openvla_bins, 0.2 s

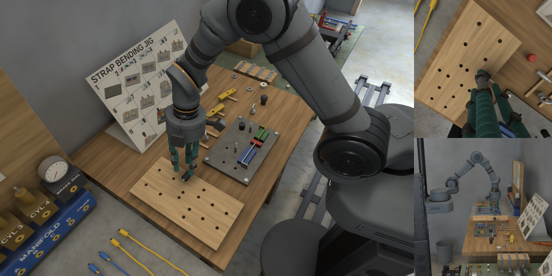R -64 82 770, -7 73 68, -72 -51 47, 37. Base. Camera 741, -2 -63 -77

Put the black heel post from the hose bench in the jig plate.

130 125 130 110 172 177 73 128 128 128
